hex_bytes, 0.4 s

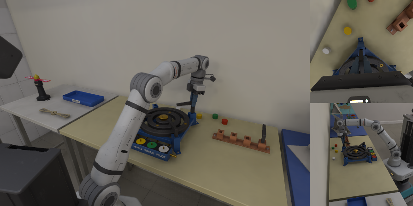R 192 425 860, -12 99 -3, 27 1 -96, 12. Base. Camera 560, -2 43 90, 100 4 0

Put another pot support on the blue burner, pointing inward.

8087FE8717F67F57F6FFF800800800
